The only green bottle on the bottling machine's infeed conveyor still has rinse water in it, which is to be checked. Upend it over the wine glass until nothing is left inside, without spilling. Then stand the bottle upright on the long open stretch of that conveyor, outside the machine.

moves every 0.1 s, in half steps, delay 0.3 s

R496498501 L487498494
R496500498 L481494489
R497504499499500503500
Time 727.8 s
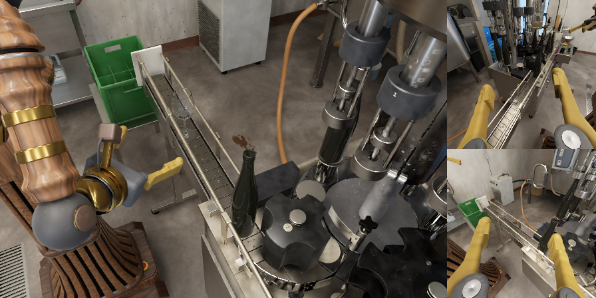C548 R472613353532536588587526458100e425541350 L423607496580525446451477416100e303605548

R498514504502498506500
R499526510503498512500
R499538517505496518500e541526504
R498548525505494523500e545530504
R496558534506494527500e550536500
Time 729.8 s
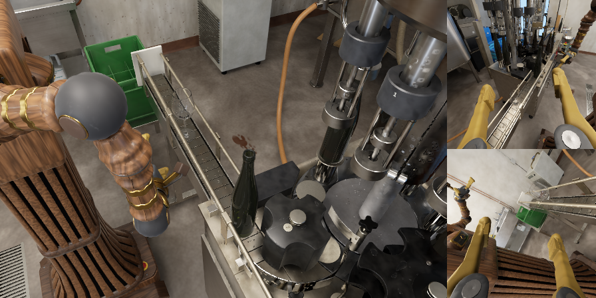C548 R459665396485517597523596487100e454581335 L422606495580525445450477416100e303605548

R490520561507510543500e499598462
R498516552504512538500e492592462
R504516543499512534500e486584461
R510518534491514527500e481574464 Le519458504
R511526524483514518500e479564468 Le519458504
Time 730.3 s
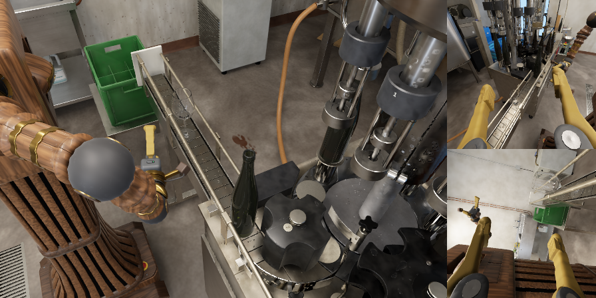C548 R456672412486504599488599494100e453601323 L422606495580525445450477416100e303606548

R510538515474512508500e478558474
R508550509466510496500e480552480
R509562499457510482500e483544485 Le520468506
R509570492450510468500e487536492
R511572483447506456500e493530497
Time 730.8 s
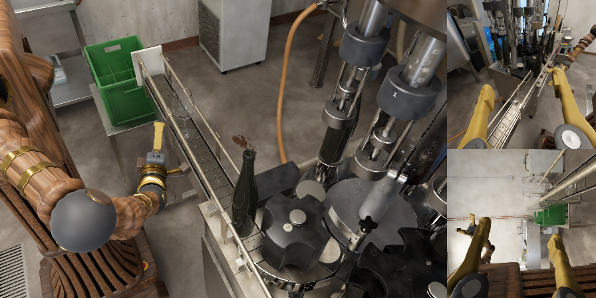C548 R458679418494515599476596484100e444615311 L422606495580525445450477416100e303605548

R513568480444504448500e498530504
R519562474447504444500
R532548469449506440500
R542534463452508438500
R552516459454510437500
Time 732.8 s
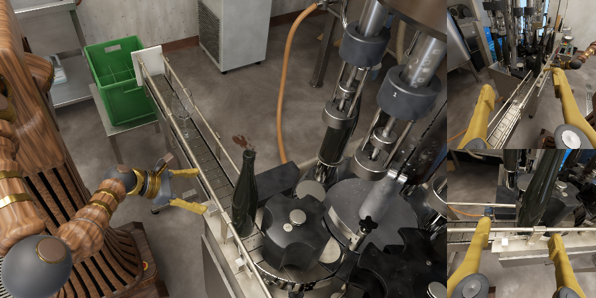C548 R491686378585550519519504402100e429623300 L422606495580525445450477416100e303606548

hold
R497500495
R496500498500502500500
hold
R496500498
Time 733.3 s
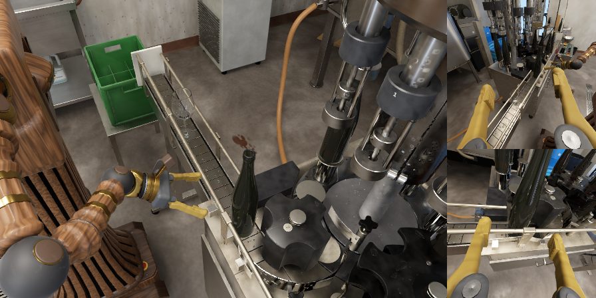C548 R492685375587547515517500401100e429623299 L422606495580525445450477416100e303606548

R503504498
R519514500
R542524501
R564536506
R579544511
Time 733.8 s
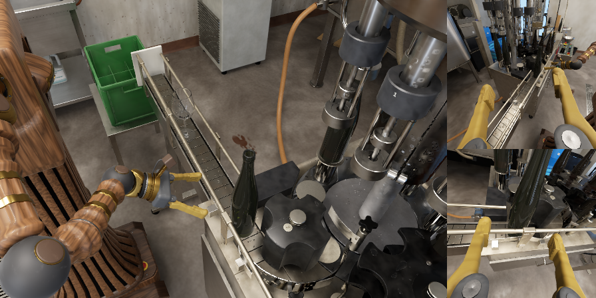C548 R493685375587547514516500401100e429624300 L422606495580525445450477416100e303606548

R588548514
R588548514
R583546513
R570540512
R554530510
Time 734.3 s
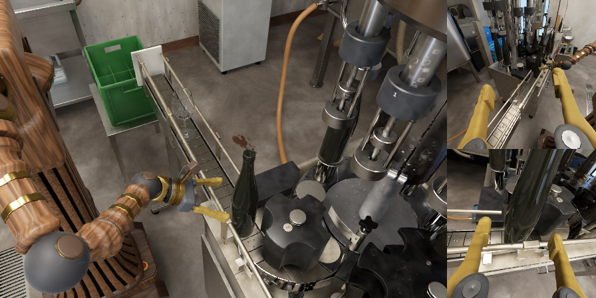C548 R512696378587547514516500401100e435631306 L422606495580525446450477416100e303606548

R537520505
R517512501
hold
hold
hold
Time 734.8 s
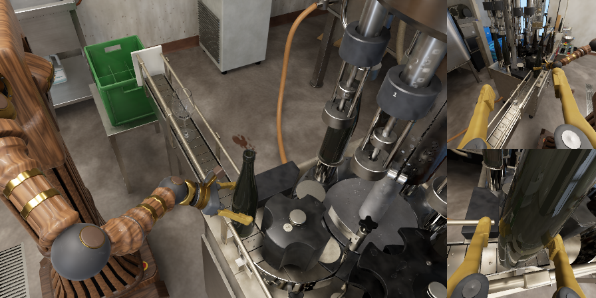C548 R522701379587547514516500401100e439636312 L422606495580525445450477416100e303606548

hold
hold
R493498497
hold
hold
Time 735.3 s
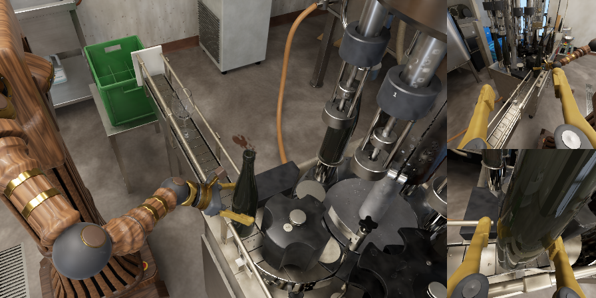C548 R522701379587547514516500401100e439636313 L422606495580525445450477416100e303606548

hold
R496498498500500500460
R496498498500500500460
R496498498500500500460
R496500498500500500460
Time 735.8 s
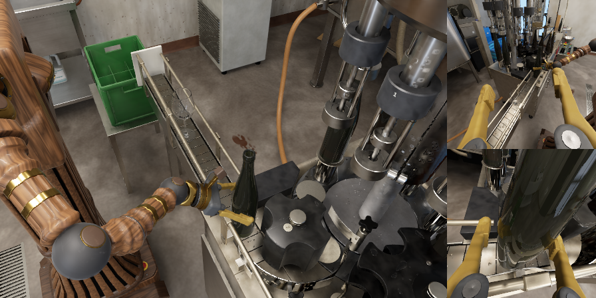C548 R522701379587547514516500401100e439636312 L422606495580525445450477416100e303606548

R496500498500500500490
R496500498500500500490
R496500498500500500490
R496488498e509514518
R496474498
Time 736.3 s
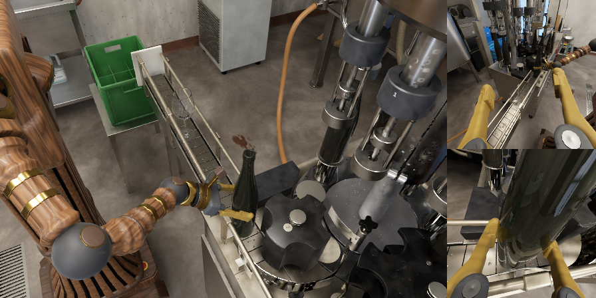C548 R522701379587547514516500401074e439636312 L422606495580525445450477416100e303606548

R498446497
R498420497
R496394498
R496380498
R497370502499498496500
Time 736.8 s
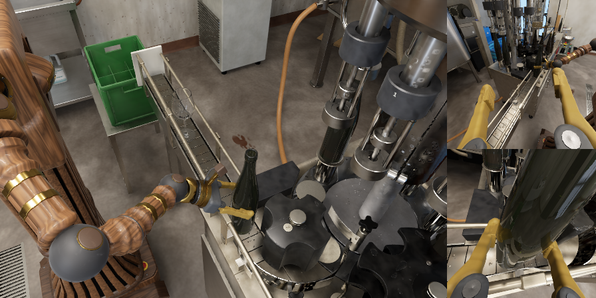C548 R522694379587548514516500401074e438633310 L422606495580525445450477416100e303606548

R494368506497496495500
R492384520491490489500
R488412537481482482500
R485440550475476476500e529520534
R485458558472474475500
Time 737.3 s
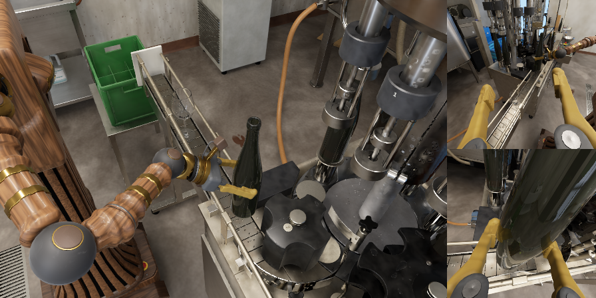C548 R522669380587546515518497402074e437622305 L422606495580525445450477416100e303606548

R483468559470476476500
R482474560469476478500
R482478560469476478500
R482480560467476479500
R481484563468478480500
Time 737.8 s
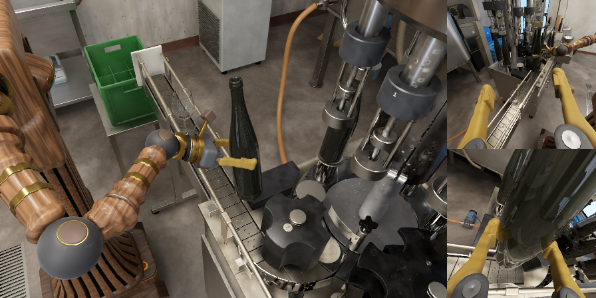C548 R520660392591535522532472410074e440624309 L422606495580525445450477416100e303606548

R481484565465480480500
R478490569464480481500
R479494574462482479500e544528574
R477506577464484481500e543534584
R476514580462486479500e541538592
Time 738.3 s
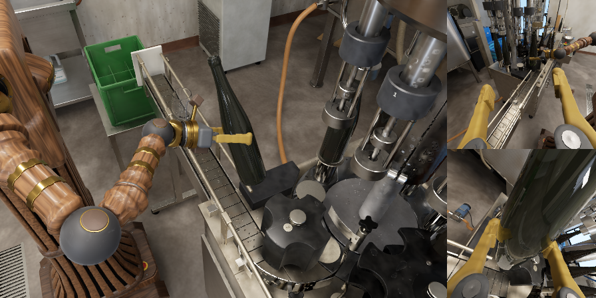C548 R517657407592528528540445426074e446626316 L422606495580525446450477416100e303606548

R473528587461486480500
R474540591461488480500
R472548592464488481500
R473554587466490481500
R476548573471494485500
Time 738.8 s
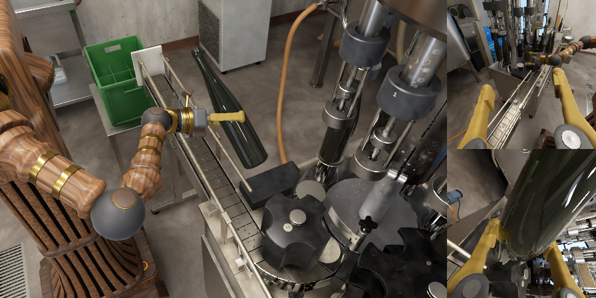C548 R513662425592524530537422450074e454633332 L422606495580525446450477416100e303606548

R480538554478496488500
R486522533
hold
hold
R494496499499500498500
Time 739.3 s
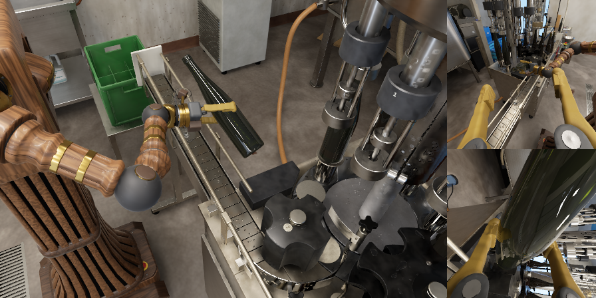C548 R510672440593520530530410468074e457639348 L422606496580525446450477416100e303606548

R494496499498500497500
hold
hold
R498500494493500493500
R501502490487500487500
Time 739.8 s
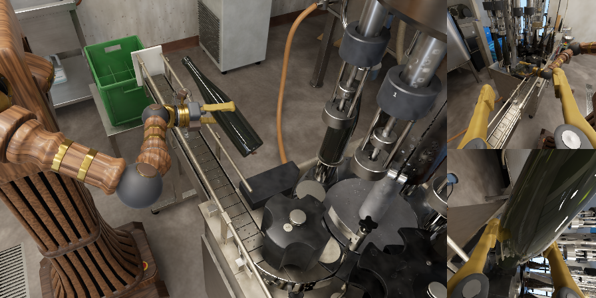C548 R509672440593520530530410469074e457640349 L422606495580525445450477416100e303606548

R503504486480500480500
R505504485474500474500e500510522
R502502484469500470500
R498500487469500470500
R498494489471500471500
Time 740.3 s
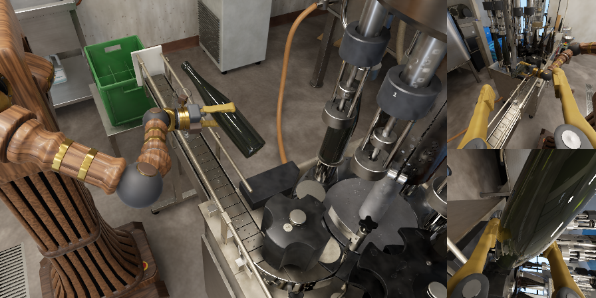C548 R511673439595514528521405478074e457640350 L422606495580525445450477416100e303606548

R499490491475500476500
R498488494479500478500
R497486495482500483500
R496484498486500485500
R496482498488500489500
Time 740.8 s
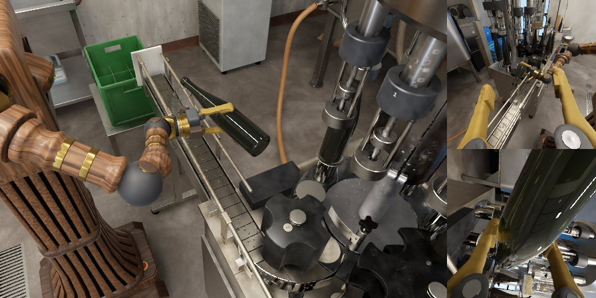C548 R511673437596501527502400499074e457641351 L422606495580525445450477416100e303606548

R494482499491500489500
R494482499491500489500
R494482499492500491500
R496482501492498491500
R496482501493498493500
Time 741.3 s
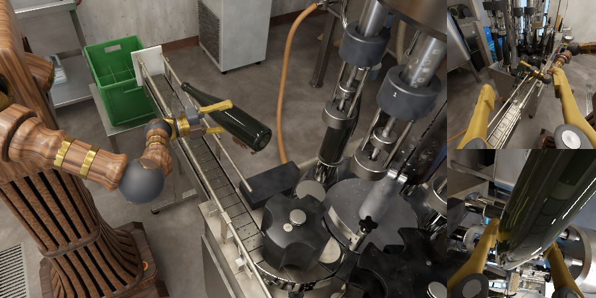C548 R511671436596496527493400508074e457639352 L422606495580525445450477416100e303606548

R494482499493500493500
R494482499493500493500
R493480500493500493500
R494480502493500493500
R494480502493500493500
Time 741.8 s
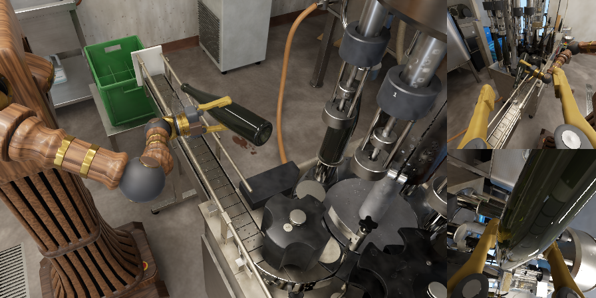C548 R511668437596493528489401513074e458638352 L422606495580525445450477416100e303606548

R494480502495500492500
R493480500495500492500
R493478500495500492500
R494478502493500493500
R494480502493500493500
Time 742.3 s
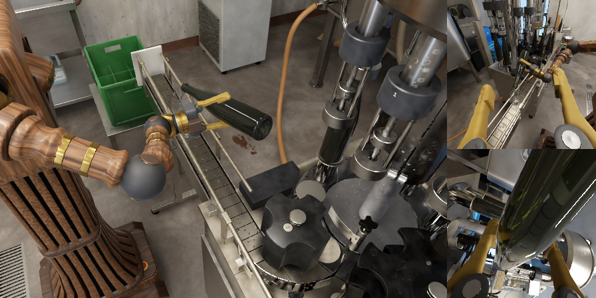C548 R511664437595489528484403517074e459636352 L422606495580525445450477416100e303606548

R494480502493500493500
R491480501493500493500e501504516
R491478501492500491500
R491478501493500490500
R492476503492498488500
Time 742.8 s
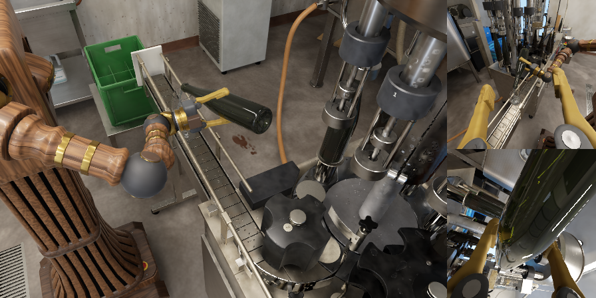C548 R510661438595486529479405522074e459635352 L422606495580525445450477416100e303606548

R492472505491498487500
R490468507488498486500
R485460510487498484500
R482454512487498480500
R476446518482498473500
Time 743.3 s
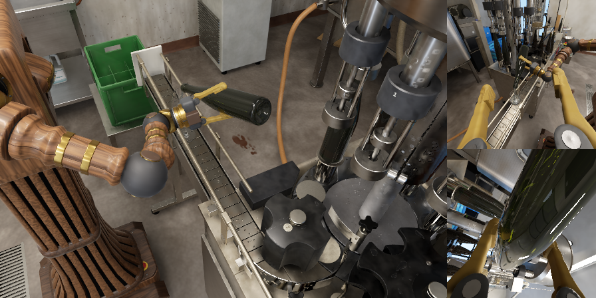C548 R509656439593481530472408528074e460634352 L422606495580525445450477416100e303606548

R472440523479496468500
R465434530477496465500
R461434535477494465500
R457434540476494463500
R455438541474494464500
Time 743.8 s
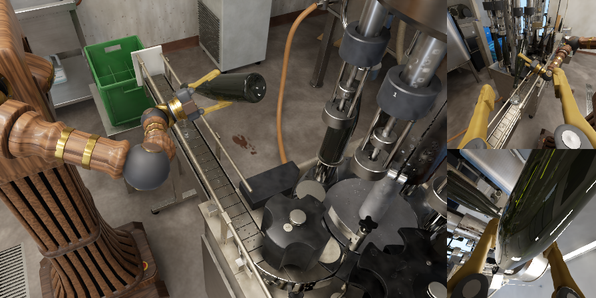C548 R505645443588468536455420539074e461629354 L422606495580525445450477416100e303606548

R452442543473494465500e507476533
R452448543475494469500
R458458537478496474500
R468468528482498480500
R479480516
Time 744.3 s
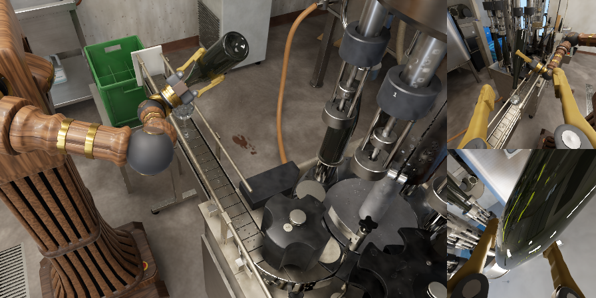C548 R496633452576455547435443550074e463622359 L422606495580525445450477416100e303606548

hold
R493494500
hold
hold
hold
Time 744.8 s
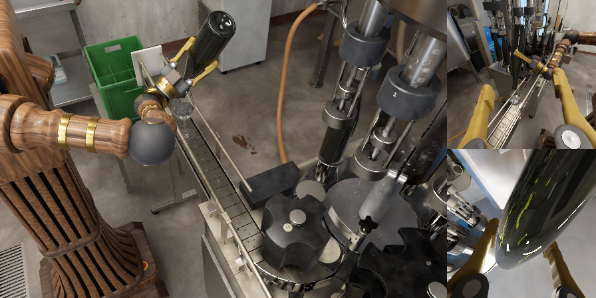C548 R493629456572453551431452554074e464620361 L422606495580525445450477416100e303606548

hold
R494494499
hold
hold
hold
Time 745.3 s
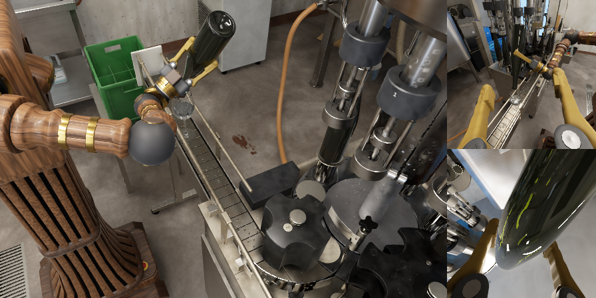C548 R493629456572453551431452554074e464620361 L422606495580525445450477416100e303606548

hold
hold
hold
hold
hold
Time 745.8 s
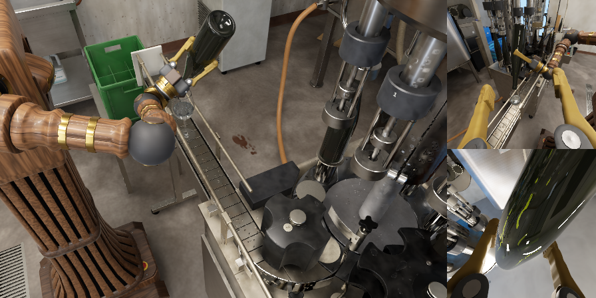C548 R493629456572453551431452554074e464619361 L422606495580525445450477416100e303606548

hold
hold
hold
R501498494506500506500
R507500488512500511500
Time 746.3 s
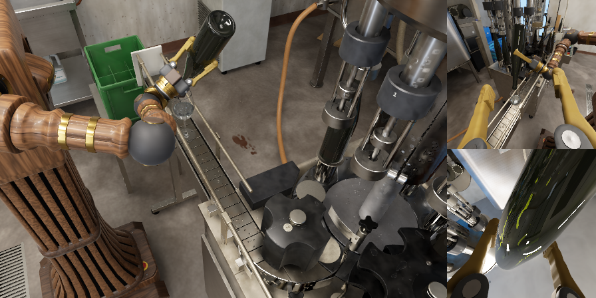C548 R493629456572453551431452554074e464619361 L422606495580525445450477416100e303606548

R514502481523500521500
R516502477529498526500
R518504476531498530500
R518504476534498530500
R515504478534500530500
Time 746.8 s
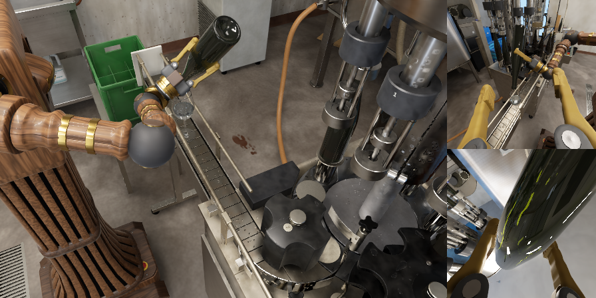C548 R495630454577456546437439547074e464621360 L422606495580525445450477416100e303606548

R511506481532500531500
R506504484532500531500e494526506
R503506486532500531500
R500506488534500530500
R498506489534498530500
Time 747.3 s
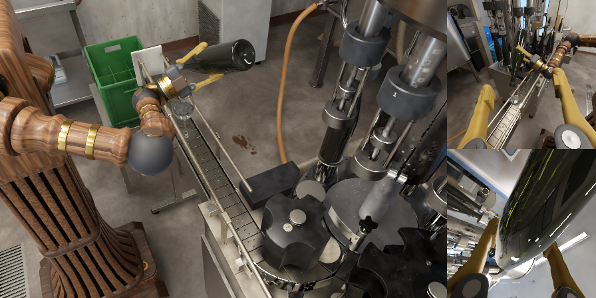C548 R499632449587465536455415528074e463625358 L422606495580525445450477416100e303606548

R495506492534498530500
R493504493532498531500
R490504492532500531500
R490504492532500531500
R490504492532500531500
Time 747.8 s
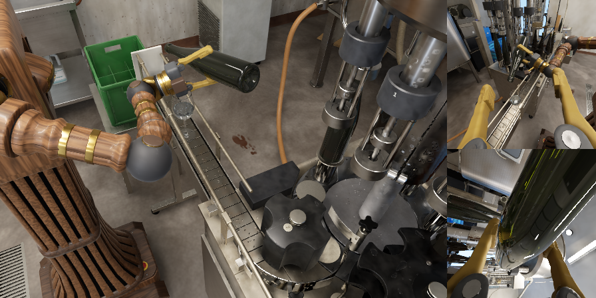C548 R500634447593479529477403503074e462629358 L422606495580525445450477416100e303606548

R490506492532500531500
R489506490535500532500e494522502
R487506492535500532500
R487508492534500530500
R487508492534500530500
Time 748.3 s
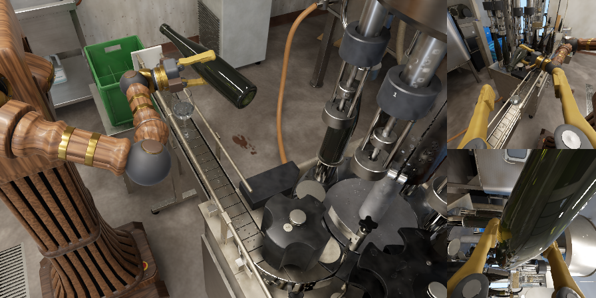C548 R499636446597496526502403477074e461632357 L422606495580525445450477416100e303606548

R488510489532500531500
R488510489532500531500
R487514487532500531500
R487518487534500530500
R486524485534500530500
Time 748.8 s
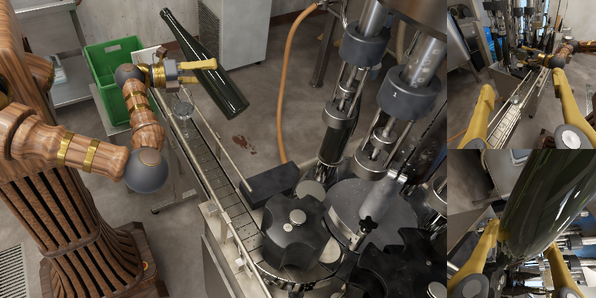C548 R497639444595514527525416453074e459636355 L422606495580525445450477416100e303606548

R487528484534500530500e486526478
R486534485534500533500e485528477
R487538484534500533500
R486542485534500533500
R486544485534500530500
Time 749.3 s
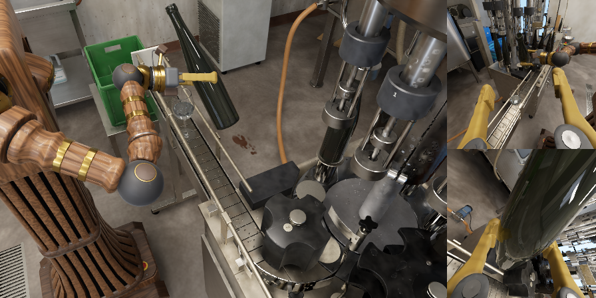C548 R495645441590529533544440433074e456641349 L422606495580525445450477416100e303606548

R487548487532500531500
R490550488532500531500
R489558490534500533500
R490572492532502531500e474532474
R491596494521502522500e469544485
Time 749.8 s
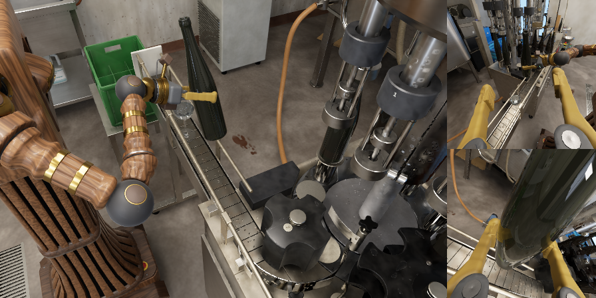C548 R493655439581540542555471422074e452645340 L422606495580525445450477416100e303606548

R492616495512500511500e467550498
R493628497e468552509
R493628497e470550517
R493618497498500501500
R493604497
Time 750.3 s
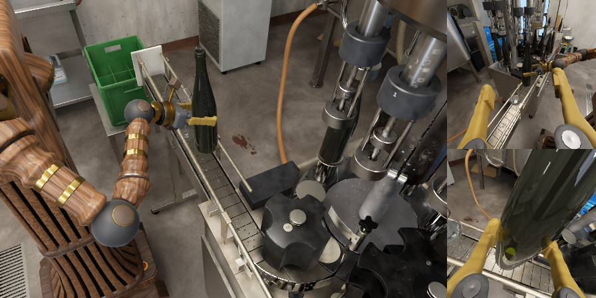C548 R493676438575544549557493418074e444654334 L422606495580525445450477416100e303606548

R493582497
R493560497
R493534497
hold
hold
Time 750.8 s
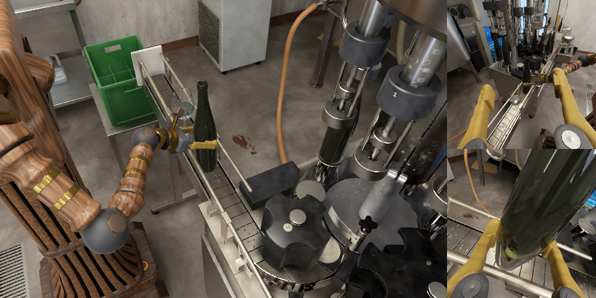C548 R493698438575545549557493418073e438662335 L422606495580525445450477416100e303606548

hold
R496496498
hold
hold
hold
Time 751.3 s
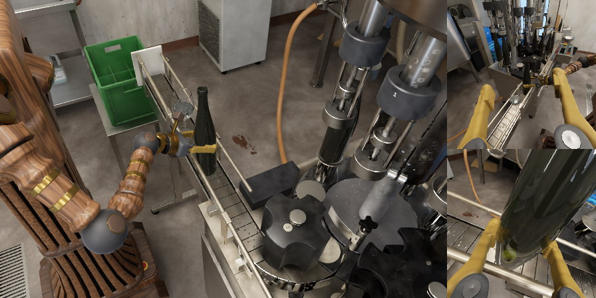C548 R493700438575545549557493418073e437662336 L422606495580525445450477416100e303606548

R498496497
hold
hold
hold
hold
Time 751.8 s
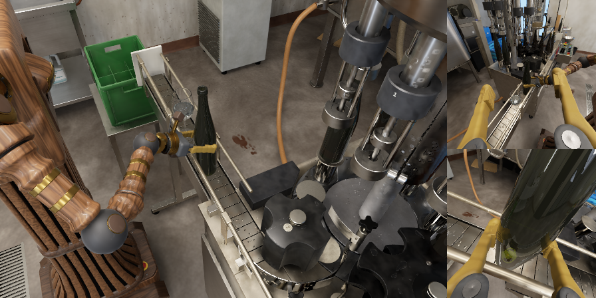C548 R493700438575545549557493418073e437662335 L422606495580525445450477416100e303606548

R494498499501500502526
hold
hold
R496502498500500500500
hold
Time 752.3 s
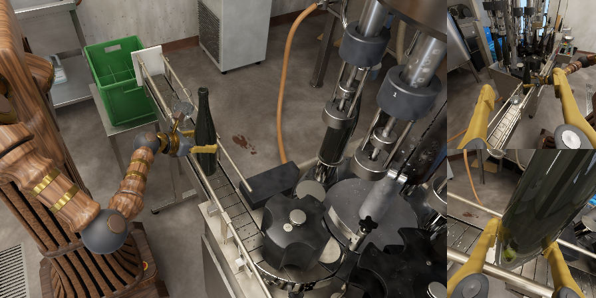C548 R493700438575545549557494418091e437662335 L422606495580525445450477416100e303606548

hold
R490496495
R480488487
R462476475
R444464462e495492477
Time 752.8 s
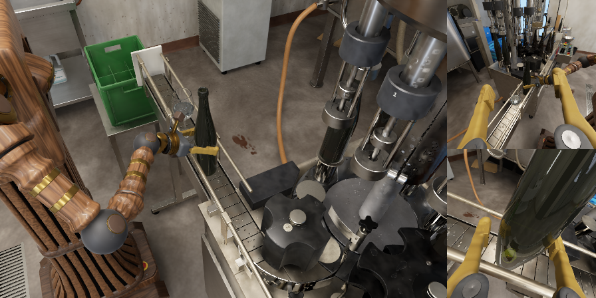C548 R493700438575545549557494418100e437662335 L422606495580525445450477416100e303606548

R431452452
R424440449
R424432449
R429430453
R439436461
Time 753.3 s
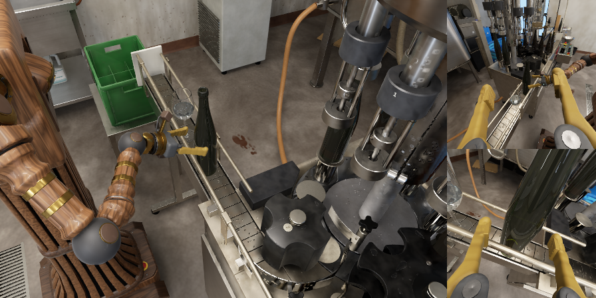C548 R481692430574545549557494418100e435659327 L422606495580525445450477416100e303606548

R454446470
R471462481
R485480491
hold
hold
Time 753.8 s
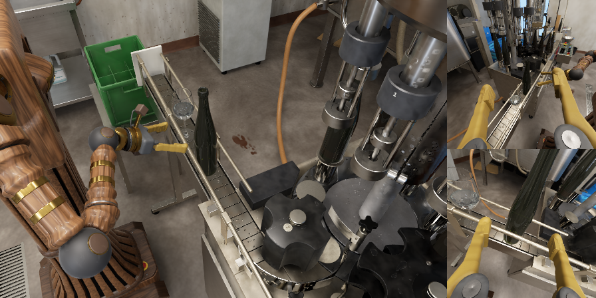C548 R470679423574545549557494418100e434653319 L422606495580525445450477416100e303606548

hold
R496500498
hold
R496502498
hold
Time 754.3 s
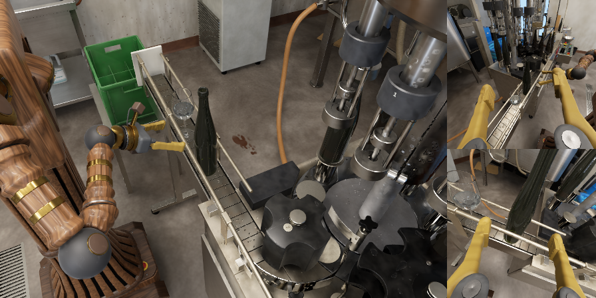C548 R469678423575545549557494418100e434653319 L422606495580525445450477416100e303606548

hold
hold
hold
hold
hold
